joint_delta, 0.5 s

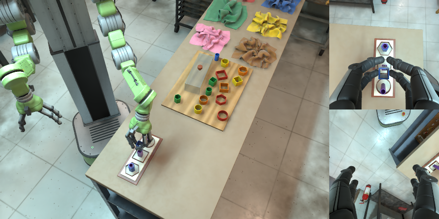R joints 2 -29 96 58 106 164 23, 469 -211 273, 11 0 -99, 15 99 1, 126, tips 18 -74 147, 18 74 147, -18 74 147, -18 -74 147. L joints 2 15 31 62 55 -110 79, 645 136 136, 29 -32 -90, -73 -68 0, 3, tips 18 12 143, 18 -7 142, -18 -19 146, -18 18 146. Torso joints 815. Base. Camera 1242 59 1237, -54 19 -82, 36 93 -2

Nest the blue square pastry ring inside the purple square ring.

R500500500499500500500500 L494508481491486533476500t500500500i500500500m500511496r500488496 B500500500
